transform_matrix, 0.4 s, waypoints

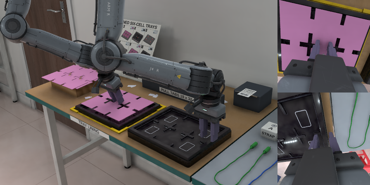R 157 -488 63, 0 0 -100, -3 -100 0, 32. L 176 -2 45, 34 0 -94, -1 -100 0, 26. Base. Camera -727 -1087 732, 62 66 -42, 70 -71 -7
right matrix: 1.000 -0.027 -0.002 0.157 -0.027 -1.000 0.002 -0.488 -0.002 -0.002 -1.000 0.063; gripper: 0.032
left matrix: 0.939 -0.007 0.345 0.176 -0.006 -1.000 -0.004 -0.002 0.345 0.002 -0.939 0.045; gripper: 0.026
base: 0.000 0.000 0.000

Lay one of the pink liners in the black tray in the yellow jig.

right matrix: 1.000 -0.028 -0.002 0.157 -0.028 -1.000 0.002 -0.488 -0.002 -0.002 -1.000 0.063
left matrix: 0.940 -0.007 0.341 0.176 -0.006 -1.000 -0.003 0.000 0.341 0.001 -0.940 0.037; gripper: 0.023
